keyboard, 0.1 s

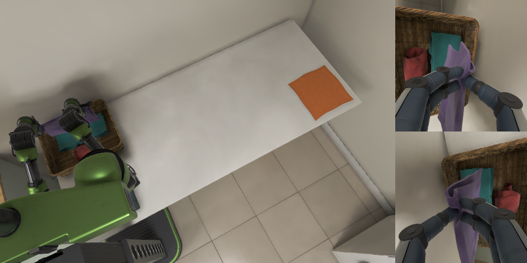R -616 1241 602, -14 93 35, 36 37 -86, 0, tips 0 -11 145, 12 5 146, -12 4 146. L -811 1241 513, -16 93 33, -41 -37 83, 0, tips 0 9 144, 12 -5 144, -12 -6 145. Base. Camera 1560, -3 93 36, 100 3 0

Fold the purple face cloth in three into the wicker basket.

R> a2 f11 s2 L> a2 f12 s1
